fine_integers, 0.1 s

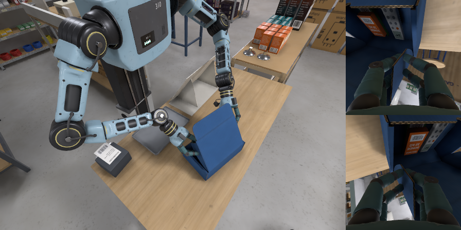R 386 -149 935, 76 8 -65, 17 94 31, 0, tips 18 -6 130, 19 8 131, -19 8 131, -19 -6 129. L 468 64 937, 49 -58 -65, 51 80 -32, 0, tips 18 6 130, 19 -8 131, -19 -9 131, -19 5 130. Base. Camera 522 -482 1566, -39 54 -74, 84 53 -6
38569,-14923,93530,3593,22654,2737,0,1836,-554,12971,1857,795,13086,-1857,795,13060,-1857,-556,12926,46824,6428,93662,5083,23138,-6618,0,1845,612,12958,1857,-766,13132,-1857,-913,13128,-1857,474,13018,0,0,0

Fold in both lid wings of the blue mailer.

38598,-14778,93533,3487,22673,2768,0,1844,713,12380,1857,-1505,11713,-1857,-1526,11677,-1857,1225,11994,46851,6495,93550,5602,23113,-6410,0,1846,703,12961,1857,-853,13121,-1857,-1007,13125,-1857,555,13014,-5,3,4
